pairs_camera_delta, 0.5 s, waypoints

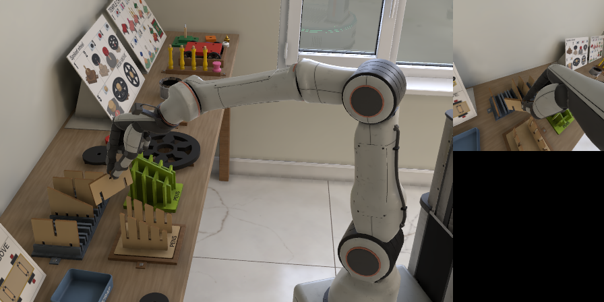R -274 44 1491, -40 88 26, -57 -46 68, 0, tips 21 56 176, 23 76 178, 9 64 89, -14 61 80, -31 59 73. Base. Camera 1023, 1 -86 -52

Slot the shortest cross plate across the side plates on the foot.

position x=+55 y=+0 z=-5 rotation rx=-1.5 ry=-15.0 rz=-8.3 grip=+1 thumb thumb_x=+4 thumb_y=+31 thumb_z=-14 index index_x=+6 index_y=-30 index_z=-14 middle middle_x=+0 middle_y=-1 middle_z=+0 ring ring_x=+0 ring_y=+0 ring_z=+0 little little_x=+1 little_y=+0 little_z=+1 | base forward=+0 left=+0 turn_left=+0.0
